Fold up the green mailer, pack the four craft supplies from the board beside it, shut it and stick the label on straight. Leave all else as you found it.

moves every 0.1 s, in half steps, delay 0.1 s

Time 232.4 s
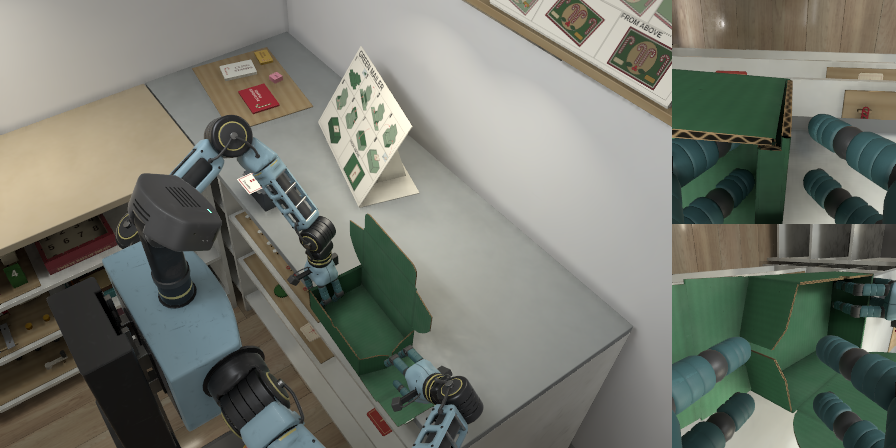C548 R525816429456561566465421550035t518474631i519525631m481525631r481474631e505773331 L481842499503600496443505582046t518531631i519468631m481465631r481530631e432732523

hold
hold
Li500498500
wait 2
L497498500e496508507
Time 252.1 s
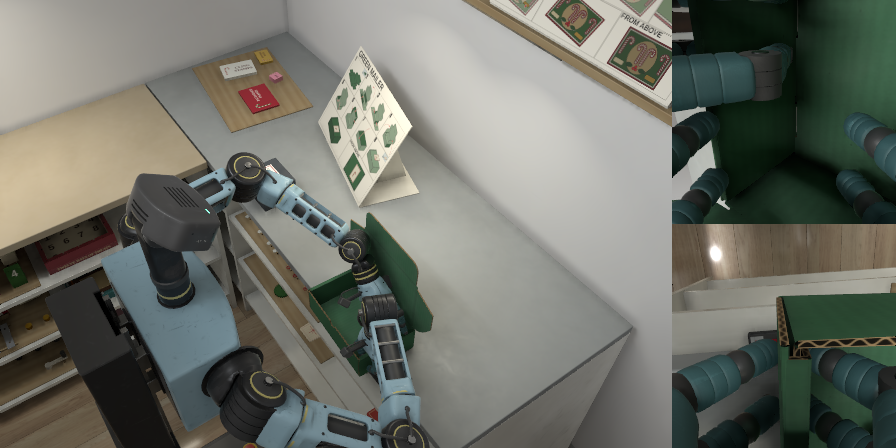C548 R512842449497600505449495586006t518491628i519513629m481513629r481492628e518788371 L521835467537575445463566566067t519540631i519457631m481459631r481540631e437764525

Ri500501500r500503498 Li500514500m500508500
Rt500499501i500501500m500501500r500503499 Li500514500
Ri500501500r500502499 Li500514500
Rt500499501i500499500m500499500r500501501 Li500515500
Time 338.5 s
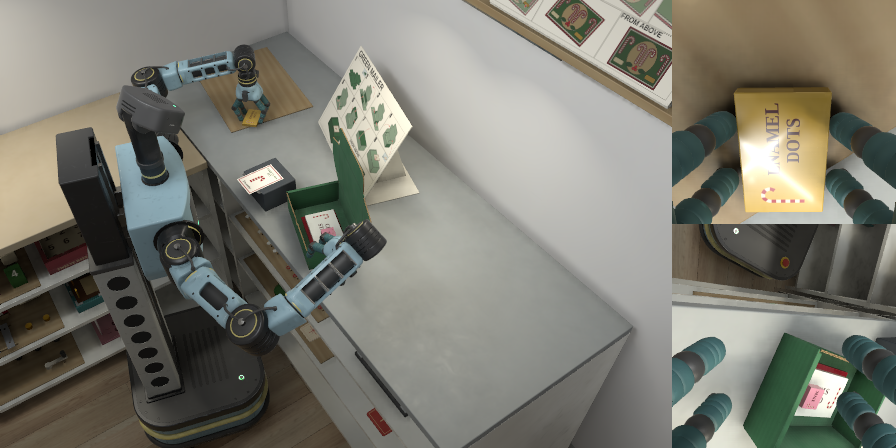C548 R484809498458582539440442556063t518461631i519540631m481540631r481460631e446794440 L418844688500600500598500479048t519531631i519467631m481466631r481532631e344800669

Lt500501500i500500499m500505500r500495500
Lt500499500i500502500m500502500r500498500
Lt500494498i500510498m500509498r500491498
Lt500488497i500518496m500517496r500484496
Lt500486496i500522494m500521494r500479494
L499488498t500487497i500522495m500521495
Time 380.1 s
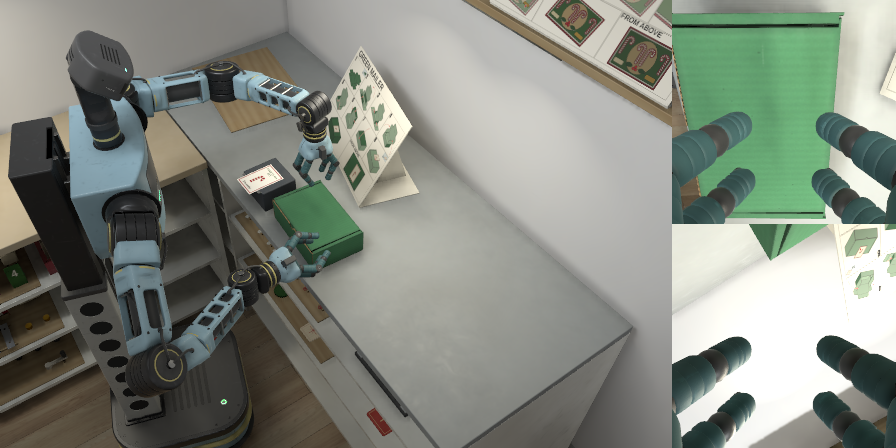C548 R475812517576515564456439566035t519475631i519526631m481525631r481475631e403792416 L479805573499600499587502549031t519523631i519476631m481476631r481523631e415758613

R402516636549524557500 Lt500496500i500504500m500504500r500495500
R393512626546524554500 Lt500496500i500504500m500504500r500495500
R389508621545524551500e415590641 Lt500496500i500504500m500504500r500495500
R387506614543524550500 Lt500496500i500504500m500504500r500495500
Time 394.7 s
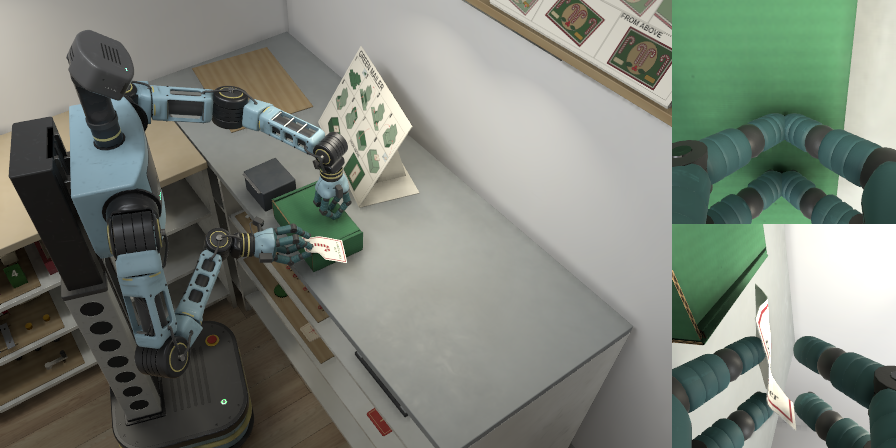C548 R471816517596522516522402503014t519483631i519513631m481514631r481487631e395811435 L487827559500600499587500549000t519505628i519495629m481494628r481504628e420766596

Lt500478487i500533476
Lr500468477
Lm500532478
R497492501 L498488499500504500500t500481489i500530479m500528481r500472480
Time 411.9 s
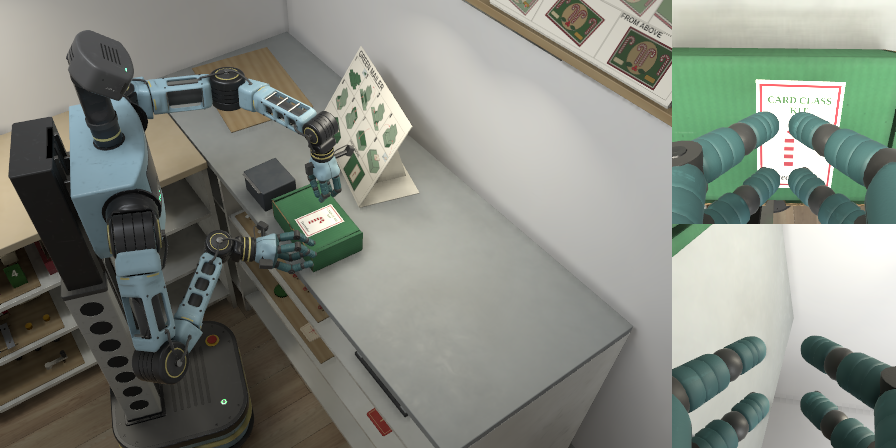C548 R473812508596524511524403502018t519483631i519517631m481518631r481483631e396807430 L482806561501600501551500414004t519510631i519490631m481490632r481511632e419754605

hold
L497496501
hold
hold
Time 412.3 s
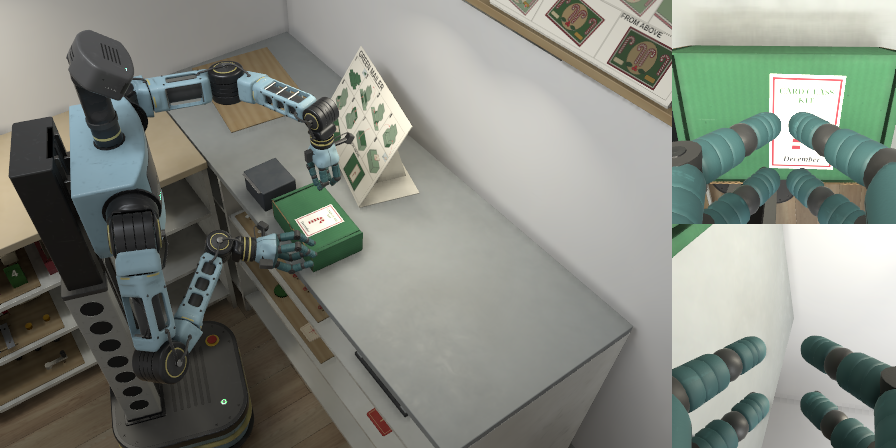C548 R473812508596524511524403502018t519483631i519517631m481518631r481483631e396807430 L482802563500600500550500414003t519510631i519491631m481490632r481509631e419753606

R513490477500506494500t500488501i500512500m500512500r500487501 L447490527500492500500t500512500i500487500m500488499r500513500e474512557
R526482452500512489500t500480501i500520500m500520500r500480501 L399482554500486500500t500524500i500476500m500476499r500524500
R539474431502516484500t500482500r500481500 L357476579500480500500t500525500i500474500m500474499r500526500
R536472432500516483500 L346474587499478502500i500481500m500481500
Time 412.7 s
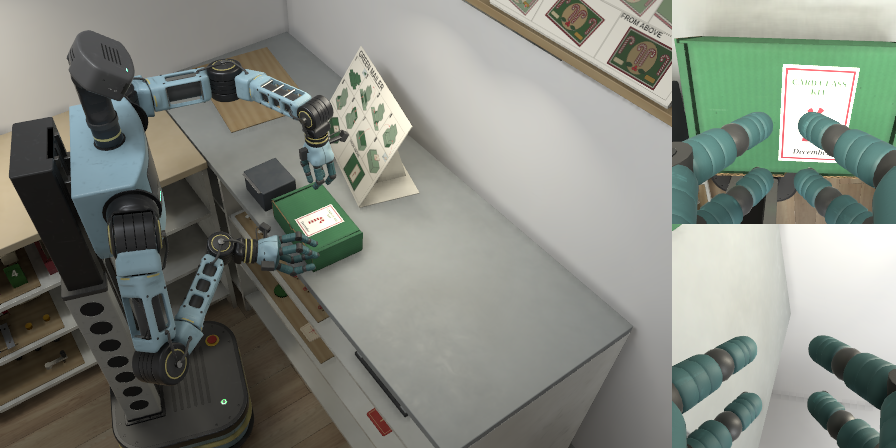C548 R476810503598521507521402501043t519470632i519529632m481529632r481471632e397805427 L473801567501600500554500416032t519525631i519477631m481477631r481523631e412755619

R525478450500512487500m500505499 L344474587499476502500
L344474585499476504500m500496500
R504496491 L343474582500478504500
L351474579500480504500
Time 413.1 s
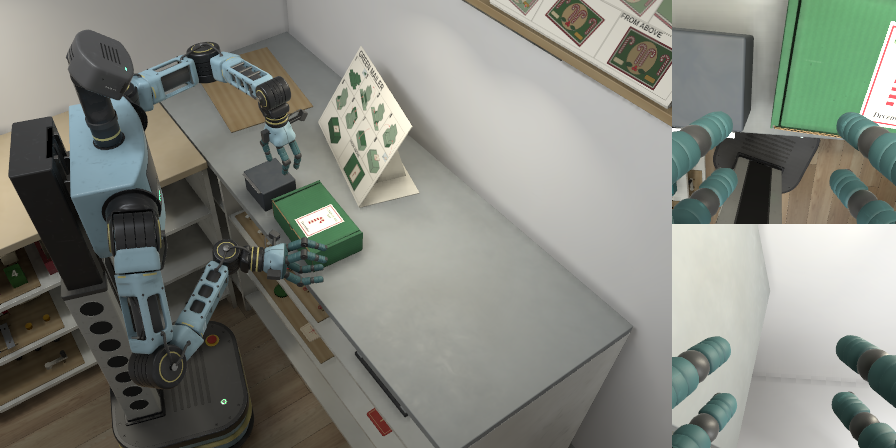C548 R480807495599514502514401499057t519463631i519537631m481537631r481463631e397802424 L447796582502600500565498424057t519537631i519464631m481464631r481536631e392755639

L392482555500486504500
L442492530
hold
L497500501500498504500
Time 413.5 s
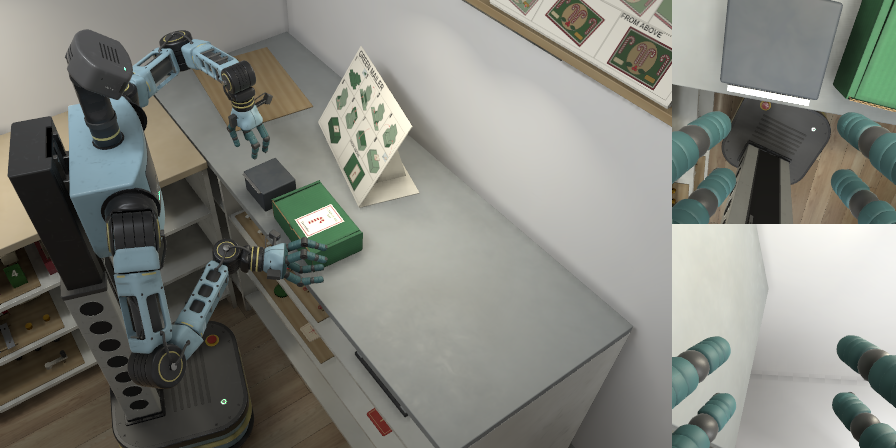C548 R480806495599514501514401500058t519463631i519537631m481537631r481463631e397802424 L431794590502600500571499429057t519537631i519463631m481463631r481537631e380755646

hold
hold
R496498499
hold
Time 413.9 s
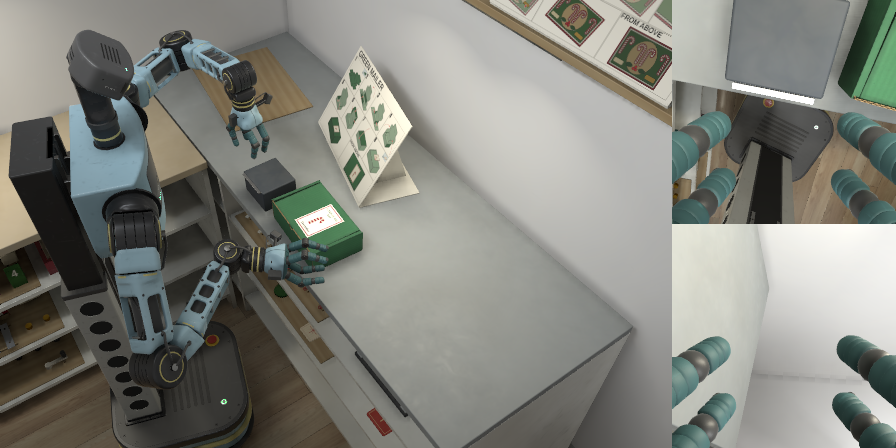C548 R480807495599514501514401499058t519463631i519537631m481537631r481463631e397802424 L431794591500600500571500430057t519537631i519463631m481463631r481537631e380755646

hold
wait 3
L499498497
R499500497
hold
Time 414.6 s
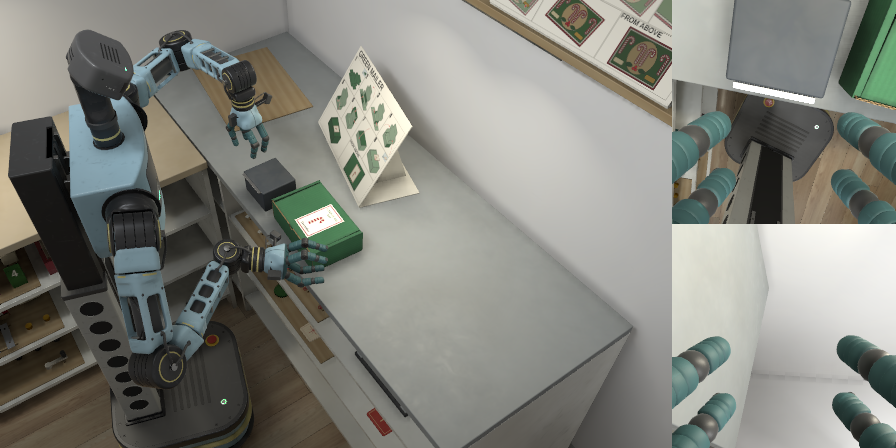C548 R480807495599514501514401499058t519463631i519537631m481537631r481463631e397802424 L431794590500600500571500430057t519537631i519463631m481463631r481537631e380754646

hold
L498500499
hold
hold
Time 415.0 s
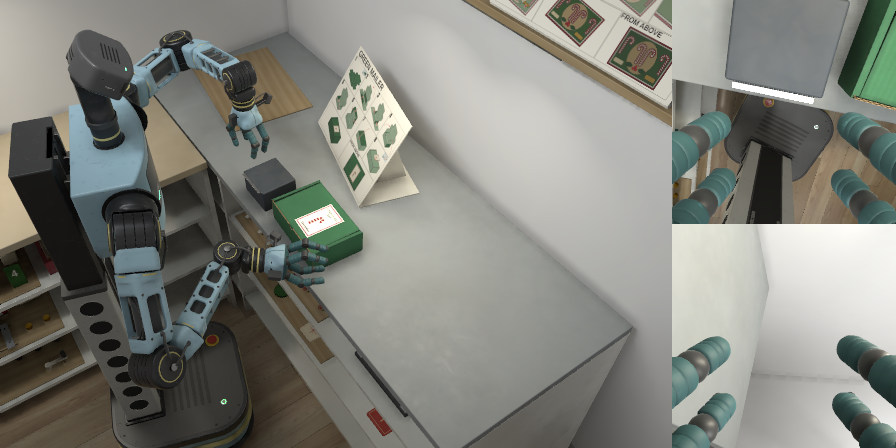C548 R481807495599514501514401500058t519463631i519537631m481537631r481463631e397802424 L431794590500600500571500430057t519537631i519463631m481463631r481537631e381755646

hold
hold
hold
hold
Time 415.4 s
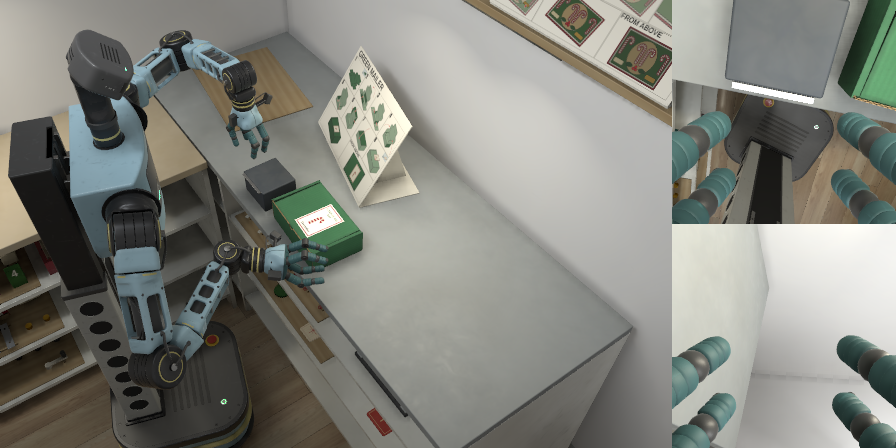C548 R481807495599514501514401499058t519463631i519537631m481537631r481463631e397802424 L431794590500600500571500430057t519537631i519463631m481463631r481537631e381755646

hold
hold
hold
hold
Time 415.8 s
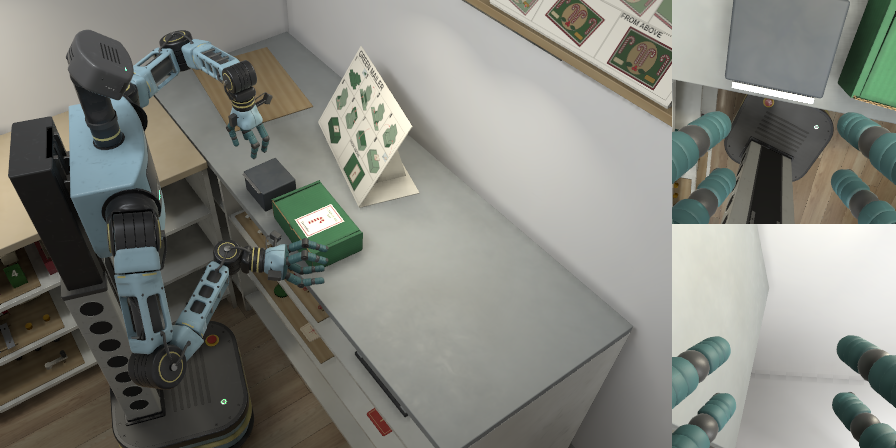C548 R481807495599514501514401499058t519463631i519537631m481537631r481463631e397802424 L431794590500600500571500430057t519537631i519463631m481463631r481537631e381755646

done
